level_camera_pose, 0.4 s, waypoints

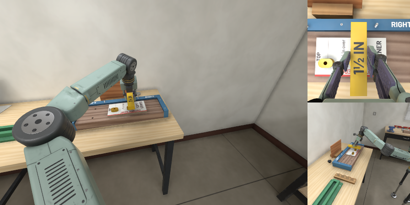R -143 348 645, -10 90 42, 97 0 22, 37. Base. Camera 492, 0 52 86, 100 0 0
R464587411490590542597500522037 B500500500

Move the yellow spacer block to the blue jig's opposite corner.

R495591418490590542597500522000
